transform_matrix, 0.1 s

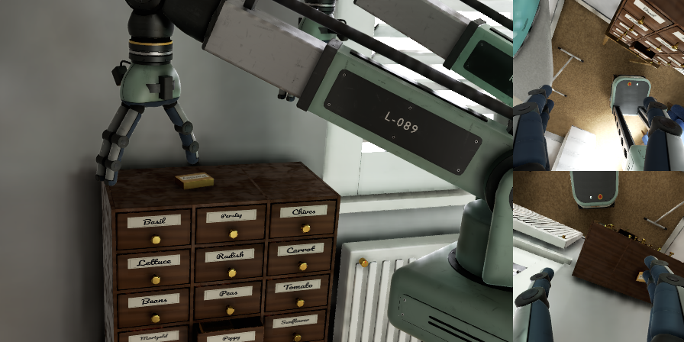R 557 13 1220, 0 0 -100, 0 100 0, 126, tips 0 -75 146, 12 74 147, -12 74 147. L 461 461 1172, 0 -1 -100, 0 -100 1, 126, tips 0 75 145, 12 -74 147, -12 -74 147. Camera -309 994 1471, 68 -66 -31, -68 -73 5
right matrix: -1.000 0.001 0.000 0.557 0.001 1.000 -0.001 0.013 0.000 -0.001 -1.000 1.220; gripper: 0.126; thumb: 0.000 -0.075 0.146; index: 0.012 0.074 0.147; middle: -0.012 0.074 0.147
left matrix: 1.000 0.000 0.002 0.461 0.000 -1.000 -0.008 0.461 0.002 0.008 -1.000 1.172; gripper: 0.126; thumb: 0.000 0.075 0.145; index: 0.012 -0.074 0.147; middle: -0.012 -0.074 0.147

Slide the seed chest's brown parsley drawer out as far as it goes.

right matrix: -1.000 0.001 0.000 0.558 0.001 1.000 -0.001 0.014 0.000 -0.001 -1.000 1.220
left matrix: 1.000 0.008 0.020 0.475 0.009 -0.999 -0.041 0.433 0.020 0.042 -0.999 1.143
